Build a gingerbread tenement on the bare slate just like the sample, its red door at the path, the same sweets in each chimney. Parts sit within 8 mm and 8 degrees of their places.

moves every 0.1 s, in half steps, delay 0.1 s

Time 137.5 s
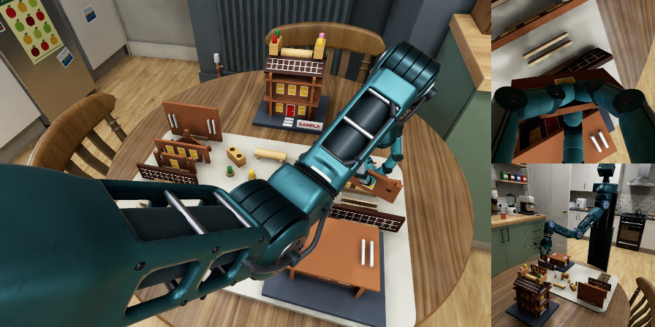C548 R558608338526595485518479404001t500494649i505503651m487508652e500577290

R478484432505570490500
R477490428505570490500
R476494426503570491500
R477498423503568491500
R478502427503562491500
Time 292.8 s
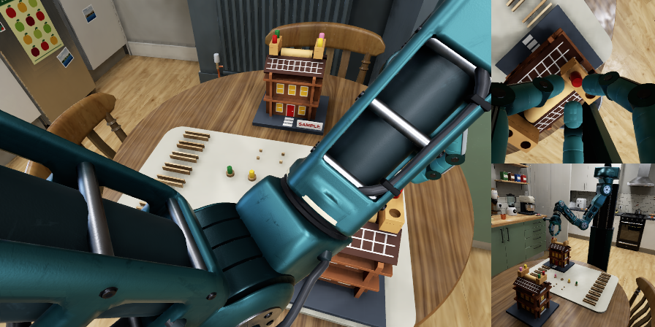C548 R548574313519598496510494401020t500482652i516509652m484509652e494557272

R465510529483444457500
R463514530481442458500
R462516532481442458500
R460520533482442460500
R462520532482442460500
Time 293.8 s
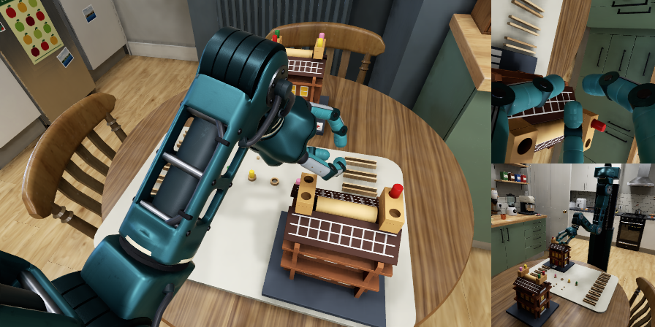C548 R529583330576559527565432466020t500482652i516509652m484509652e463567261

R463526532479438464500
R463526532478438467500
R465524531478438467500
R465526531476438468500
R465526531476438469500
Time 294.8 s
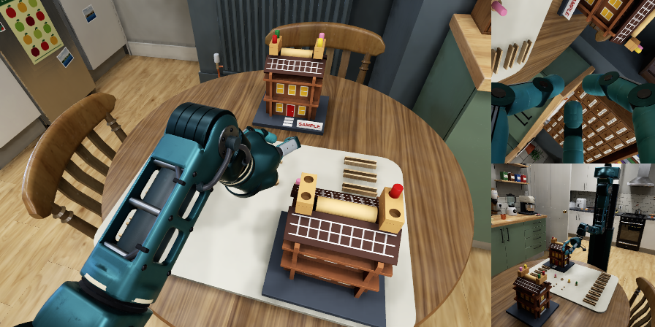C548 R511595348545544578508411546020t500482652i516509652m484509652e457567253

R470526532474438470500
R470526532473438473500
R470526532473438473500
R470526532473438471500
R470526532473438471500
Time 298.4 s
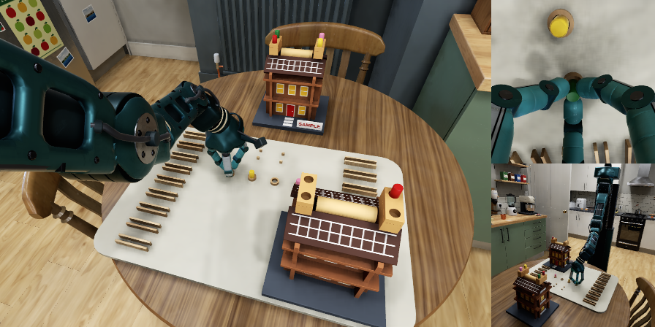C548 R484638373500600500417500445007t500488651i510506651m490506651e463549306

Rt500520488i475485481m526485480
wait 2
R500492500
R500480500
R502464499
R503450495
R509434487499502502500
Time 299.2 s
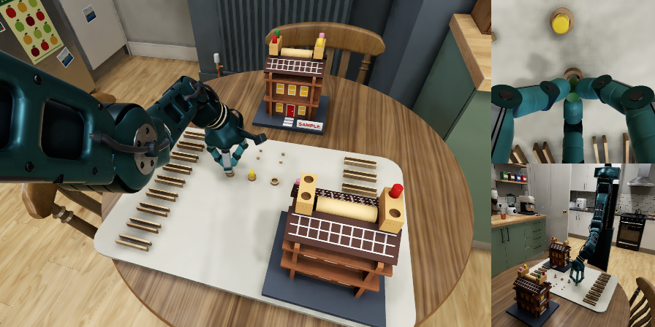C548 R484634374500600501417500445007t500488651i510506651m490506651e463551303

R519420480
R533412469499502504500
R542410460500502506500i476485482m525485481
R552414451500504506500
R559418447499506504500
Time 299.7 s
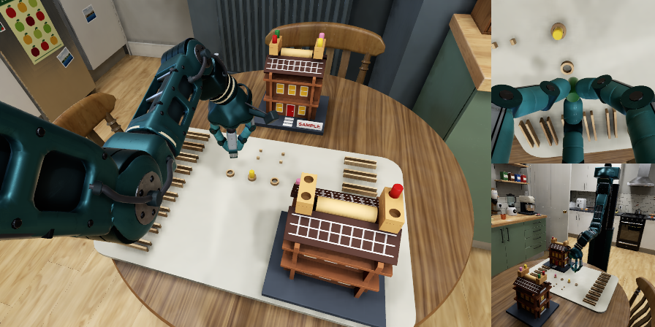C548 R490613367497600501416498446007t500488651i510506651m490506651e465557292

R566426443497508503500
R570432440498510501500
R571440437498512501500
R572442433500514500500
R573446430500514500500
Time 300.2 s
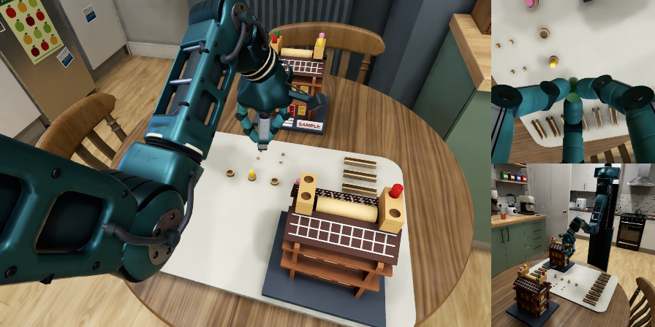C548 R507595352495600501412496452007t500488651i510506651m490506651e471560286

R573452428499516498500
R572458427498518499500
R571462423498518499500
R570464419499520496500
R569468417499522496500
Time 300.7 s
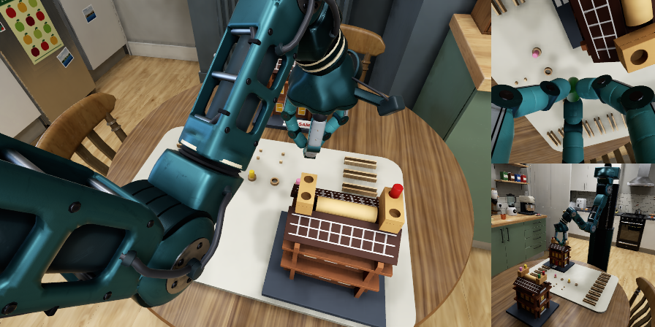C548 R525582333496600502406497466007t500488651i510506651m490506651e478560281

R566472414497524497500
R564476412497524497500
R555484419497522497500
R546494430497520497500
R535504448498514499500
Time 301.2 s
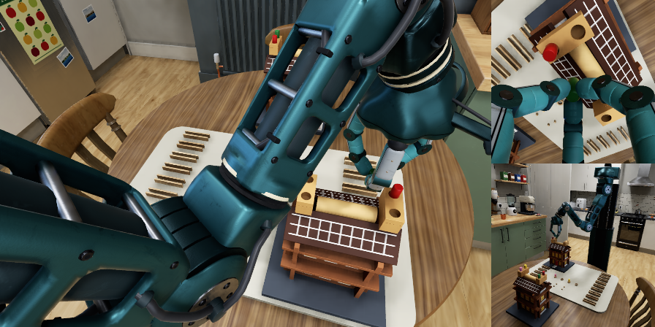C548 R542576311499600502401499486007t500488651i510506651m490506651e485559275

R523512464499510498500
R509510483
R503504495
hold
hold
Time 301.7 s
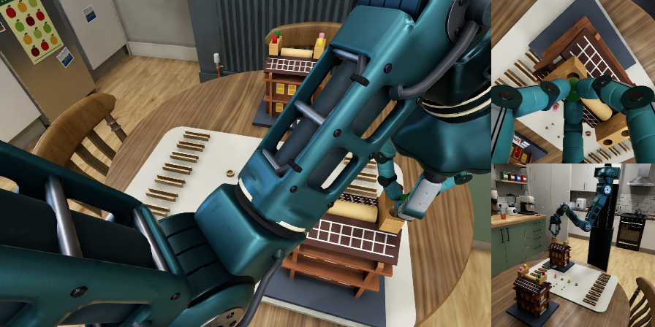C548 R548577303500600501400500494007t500488651i510506651m490506651e486560272

R501504502
R501508502502502501500
R500512500
R500512500
R498512501
R498510501t500520487i476485482m524484481
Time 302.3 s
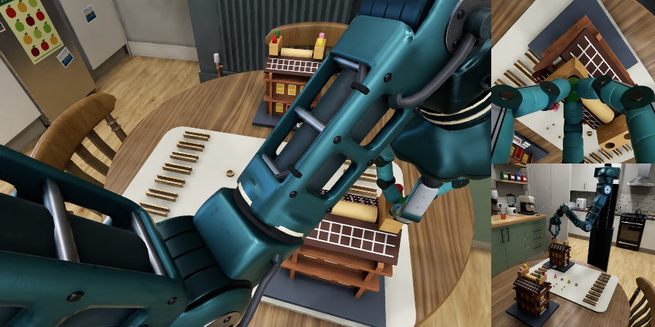C548 R548579303500600502400500495007t500488651i510506651m490506651e486560272

R500510500i476485482m524484481
R500508500i476485482m524484481
Rt500521487i475484481m525484480
R500502500i475484481m526483479
Rt500522486i474484480m526483478
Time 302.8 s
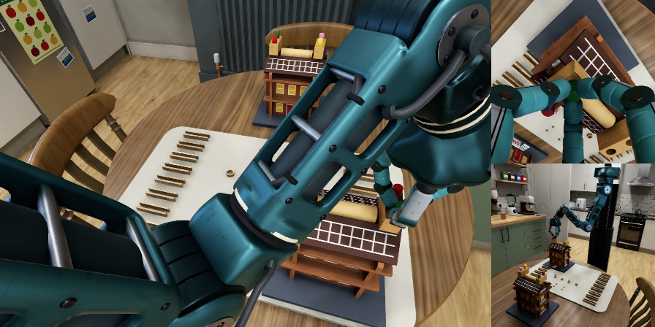C548 R548581303500600502400500494006t500488651i510506651m490506651e485561271

Ri475484480m526483478
Rt500517490i480487486m521487485
Rt500506497i493495496m507495496
Rt500499500i501500500m499500500
Rt500499500
Rt500499500i501501500m499501500
Rt500498500i501501500m499501500
hold
Rt500499499
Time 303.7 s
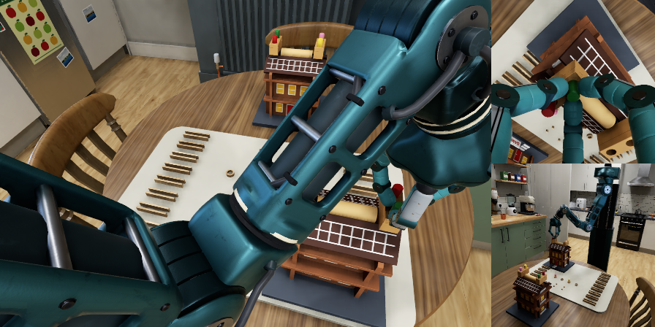C548 R548582303500600502400500494012t500485651i513507652m488507652e484561271

R500496500t500499500i502501500m498501500
R500486500t500498500m497502500
R500474500t500498501i503501500
R497466505i502501501m498501501
R493466511t500499501
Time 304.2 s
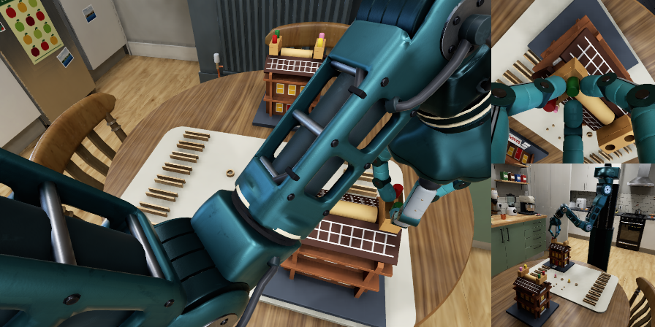C548 R548579303500600502400500495017t500483651i514508652m485509652e486560272

R479478527t500499501
R466492546
R451506567500496500500
R440518580498492501500
R434530588498490501500
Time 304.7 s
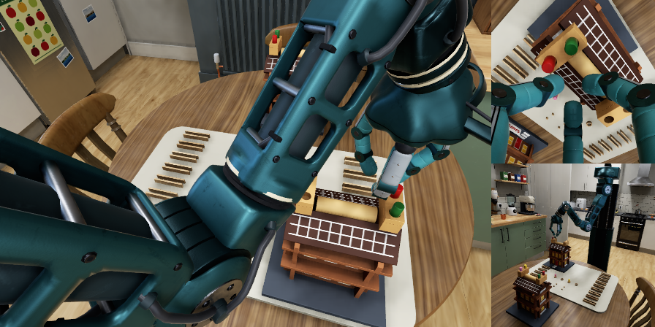C548 R541575312500600503400500494020t500481653i516509652m484509653e485559277

R435536590498488501500
R434540588500486500500
R436544586500484500500
R437548583500484500500
R439552583499482498500
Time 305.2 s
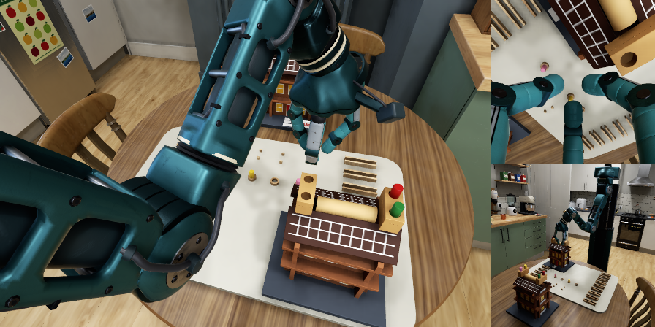C548 R522585337500600500402500481020t500481653i516509652m484509653e475559284

R441558582499480498500
R444564577500478500500
R445570575502478499500
R448576570502478499500
R454582564502476499500
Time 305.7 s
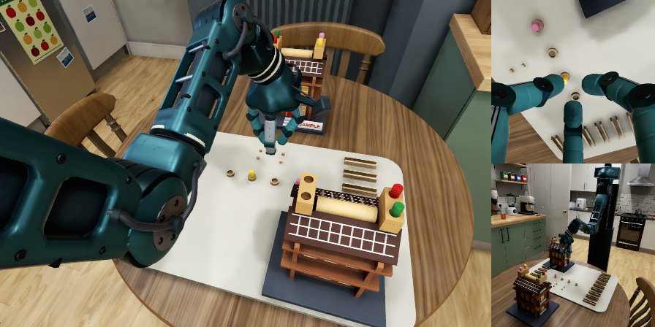C548 R509600356501600499406501465020t500481653i516509652m484509653e470558289

R460588556502476501500
R471588542502480501500
R481582527502484501500
R489566514502488501500
R495548506502492501500
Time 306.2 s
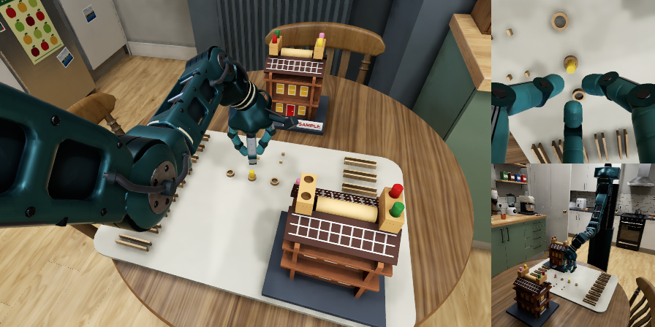C548 R499622368501600499415500448020t500481653i516509652m484509653e468555296

R501526502
hold
R502500499500500500500
hold
R500502500
R500512500
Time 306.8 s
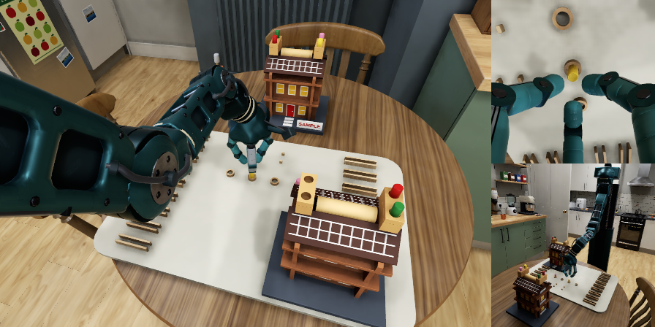C548 R499628369500600499417500445020t500481653i516509652m484509653e468554298

R500524500
R500532500
R500534500t500503500i498499500m503498500
R501528502t500505500i496498500m505497500
R500524500t500505500i496497500
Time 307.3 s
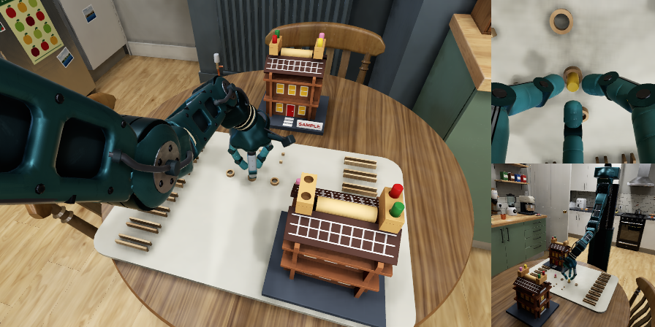C548 R499634369500600499417500445019t500482653i516509652m484509653e469552300

Rt500502500i498499500m502499500
R500504500t500507497i491495496m509495495
Rt500512494i484491491m516491490
Rt500515491i481489487m519489487
Rt500514492i483490488m518490488
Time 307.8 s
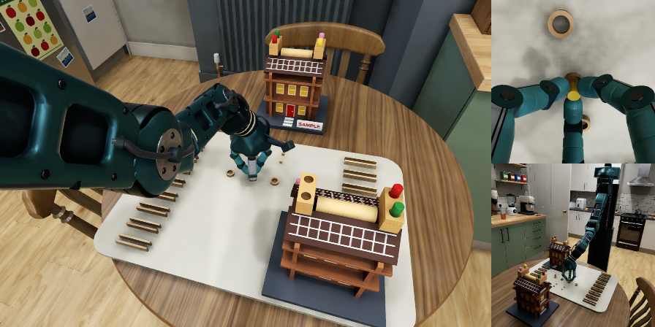C548 R499638369500600500417500445008t500488652i511506652m490506652e470550302

Rt500513493i483490489m517490489
Rt500514492i481489487m519489487
Rt500515491i480488486m521488486
hold
Rt500516491
Rm521488485
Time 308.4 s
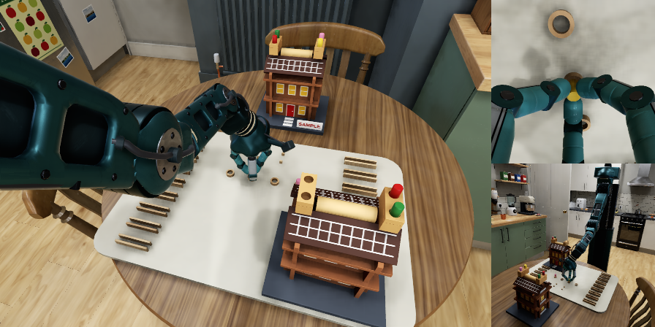C548 R499638369500600500417500445007t500488651i511506651m490506651e470550302

Ri479488485m522487485
R500498500
R500490500
R502480499
R508464500499502498500
R517450495
R532434488498506499500
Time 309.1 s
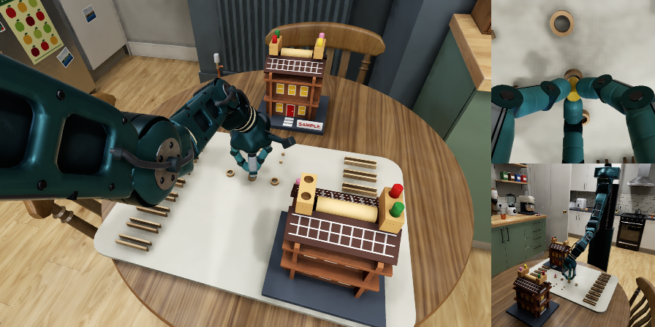C548 R500632369501600499416500446007t500488651i511506651m490506651e469553299

R546422480498510499500
R554414470499512498500
R555412461499510498500
R548412452498510501500
R544412445498510501500
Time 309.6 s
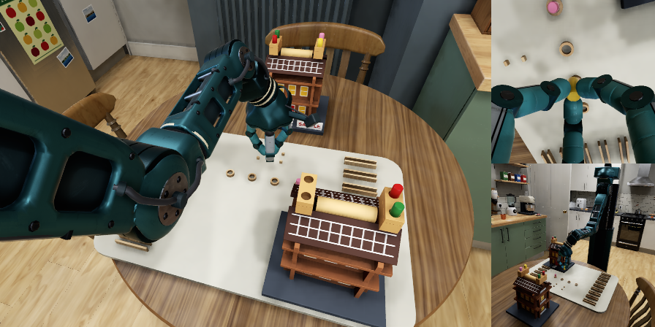C548 R511613363502600499412501452007t500488651i511506651m490506651e472556293

R540418436498508501500
R533420430498508501500
R527422423499506502500
R522426418499504502500
R514432413499504502500
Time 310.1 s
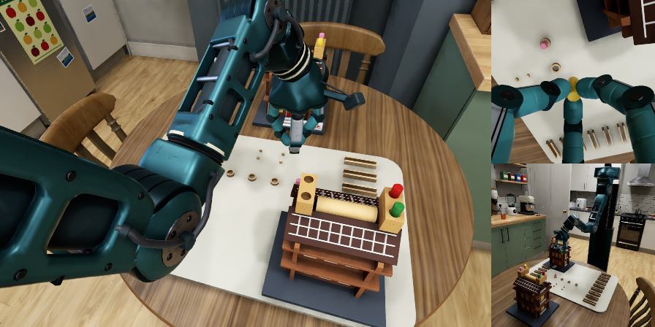C548 R520592346501600499409501458007t500488651i511506651m490506651e475559285

R507436412
R502448416
R499462425
R496484443
R497498461
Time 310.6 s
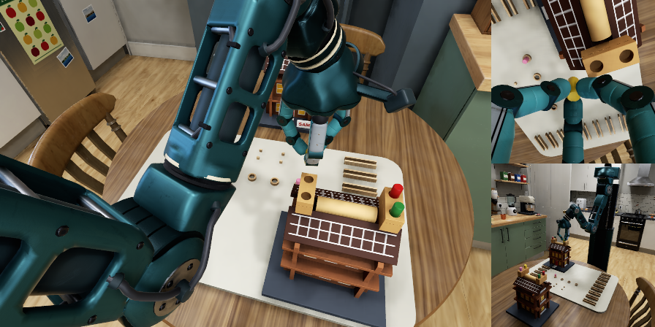C548 R522577324500600499408500460007t500488651i511506651m490506651e475562277

R498504480
hold
hold
hold
R501506502501502502500
